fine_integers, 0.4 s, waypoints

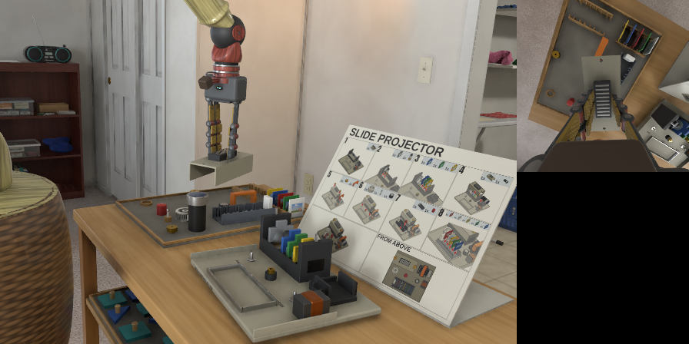R 609 32 184, 0 2 -100, 35 -94 -2, 33. Base. Camera -126 -936 435, 64 73 -24, 76 -65 5
60851,3212,18368,-30749,-5527,-3,3311,0,0,0

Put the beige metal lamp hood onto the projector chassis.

58053,-11640,18711,-28507,-12993,112,0,-5,4,2
